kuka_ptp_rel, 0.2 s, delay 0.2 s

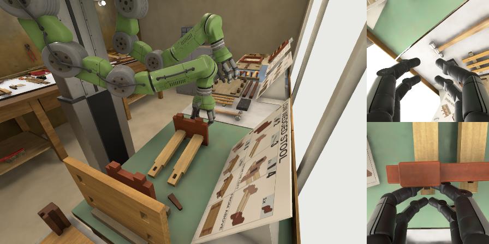R joints -38 13 35 53 132 127 -7, 471 98 82, 1 -4 -100, -100 1 -1, 9, tips 18 -13 146, 18 12 147, -18 8 146, -18 -7 146. L joints 16 -23 71 79 134 128 79, 515 319 238, 38 10 -92, -72 66 -23, 26, tips 18 21 146, 18 -21 147, -18 -21 147, -18 21 146. Torso joints 777. Base. Camera 699 -485 485, -42 74 -52, 88 47 -4

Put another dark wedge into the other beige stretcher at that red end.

R: PTP_REL {A1 0.05, A2 -0.73, A3 3.25, A4 -0.01, A5 -2.73, A6 4.17, A7 -2.86}
R: GRIP(26.9)
R: SET_thumb({thumb_x 0.0, thumb_y 2.9, thumb_z 0.0})
R: SET_index({index_x 0.0, index_y -1.8, index_z -0.1})
L: PTP_REL {A1 -1.63, A2 -3.53, A3 -0.51, A4 3.52, A5 0.89, A6 -0.80, A7 -0.21}
